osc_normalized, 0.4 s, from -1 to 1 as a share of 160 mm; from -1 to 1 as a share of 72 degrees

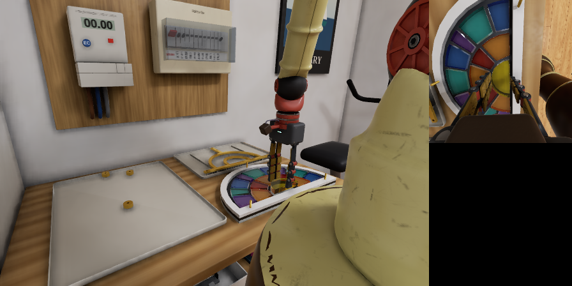R 306 -381 52, 0 0 -100, -93 37 0, 46. Base. Camera 92 251 361, 57 -76 -30, -80 -60 0

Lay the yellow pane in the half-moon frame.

[-0.003, 0.008, -0.034, 0.001, -0.006, 0.007, 0.37, 0.000, 0.000, 0.000]
